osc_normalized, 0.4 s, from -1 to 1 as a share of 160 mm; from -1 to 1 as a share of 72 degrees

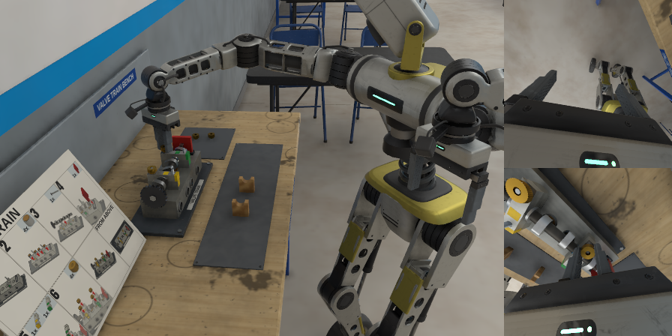R 529 -441 131, 0 -1 -100, 39 -92 1, 24. L 257 311 291, 0 0 -100, 0 -100 0, 110. Base. Camera 833 748 745, -38 -77 -50, -89 46 -4

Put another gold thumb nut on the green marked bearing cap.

[0.002, -0.003, -0.001, 0.000, 0.000, 0.068, 0.30, 0.000, 0.000, 0.000, 0.000, 0.000, 0.000, -1.00, 0.000, 0.000, 0.000]
